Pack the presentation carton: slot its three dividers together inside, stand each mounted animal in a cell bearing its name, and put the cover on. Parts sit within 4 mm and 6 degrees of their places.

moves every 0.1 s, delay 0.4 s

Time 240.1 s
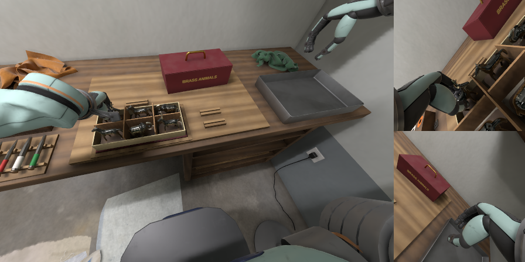C556 R577539339500600500477500597024t513521605i517557605m504558605e624520261 L435585318490599509522511403006t513472604i518454605m503452605e379543255

R490501504t500499500i501501500m500501500 Lt500496499i500503499m500501499
R479504511 Lt500501500i500501500m500501500
R468507518500499500500 L499499499i500499500m500499500
R461508522t500499500i500501500 Lt500502500i500498500m500498500
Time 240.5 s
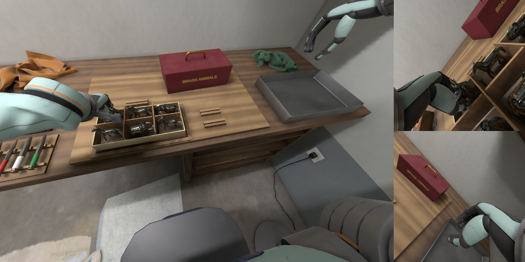C556 R577539339500600500477500597024t513521605i517557605m504558605e624520261 L435586318490599509522511403004t513470603i518455605m503453605e379544255

R457509523500499500500e479496538 Lt500502500i500497500m500497500
R456509523501498500500e475495538 L499496499t500503500i500497500m500496500
R456509524 L500487498t500506500i500492500m500492500
R457510524501499501500 L498476497i500492500
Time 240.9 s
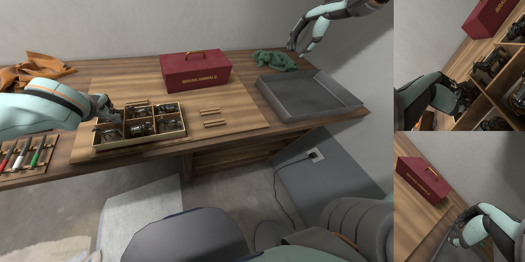C556 R567542346500600500476500597025t513521605i518558605m504559605e621520268 L435586318490599509522511403006t513472604i518454605m503453605e379544255

R457510524 L487470493t500504501i500493501m500494501
R457509524501499500500 L475467488499500499500t500501501
R456509524501498500500 L465468483498500498500
R456509524 L459469480498500497500
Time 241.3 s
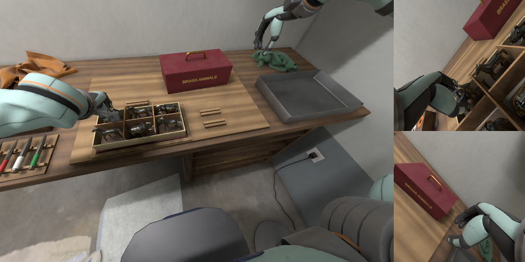C556 R548547357501600500474500597026t512520605i518559605m504559605e611518285 L435583318490599509522511403016t512476604i518448605m503447605e379543255

R457509524501499500500 L457470479498500497500
R457510524501499500500 L458471480498500498500
R459510524501499501500e454506520 L458471480498499498500
R461509523501499501500 L458470480498499498500
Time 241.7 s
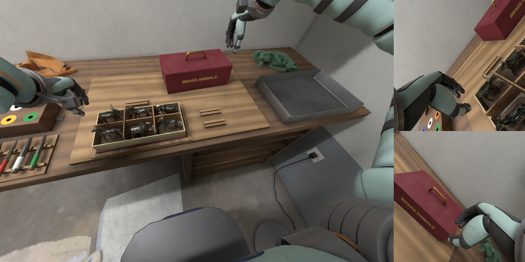C556 R529552368500600499472501596026t512520605i518559605m504559605e596519299 L423569312492599507522509403023t512479605i518443606m503443605e373534243

R469506518502499500500 L458470480498500498500
R479504512502499500500 L458471480498500498500
R490501506 L459471480498500498500
L462472481498500499500
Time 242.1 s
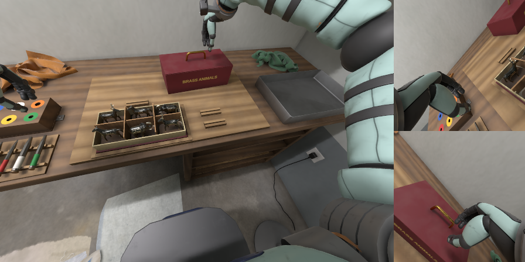C556 R510557379500600499471501596026t512520605i518559605m504559605e578522310 L404557303496600504523505403023t512478605i518443606m503443606e370526220

L470477484498500499500
L479483489
L489491494
hold
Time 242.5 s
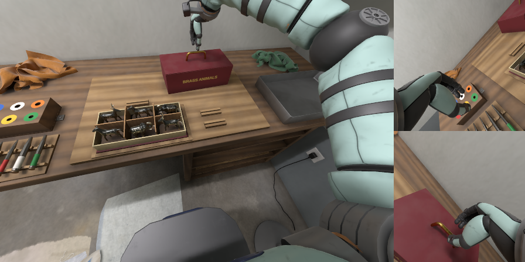C556 R502559384500600500469500595026t512520605i518559605m504559605e566524313 L386545295499600502523502403023t512478605i518443606m503443606e372520203

hold
hold
hold
hold
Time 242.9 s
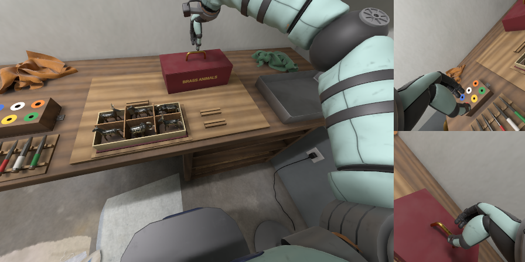C556 R502559384500600500470500595026t512520605i518559605m504559605e566524313 L378539291500600500523500403023t512478605i518443606m503443606e374518198

R502498499 L502498500
R503498500 L503498500
R503499500
hold
hold
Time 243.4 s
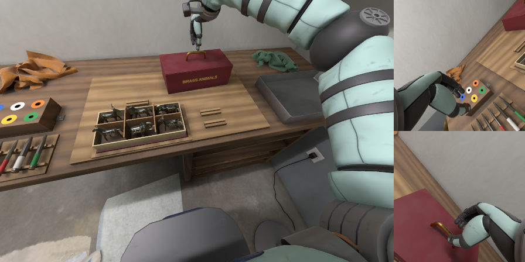C556 R502559384500600501470500595026t512520605i518559605m504559605e566524313 L378539291500600500523500403023t512478605i518443606m503443606e374518198

R502505499
R502512499499500500500
R501514499
R501512499
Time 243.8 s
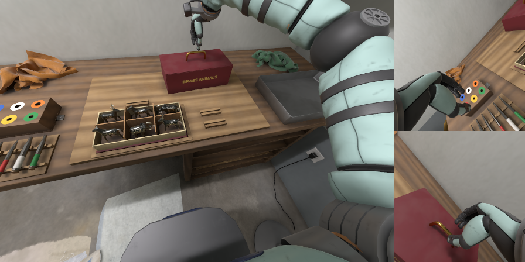C556 R503559385500600501470500595026t512520605i518559605m504559605e566524313 L378539292500600500523500403023t512478605i518443606m503443606e374518199

R501506498
hold
hold
hold
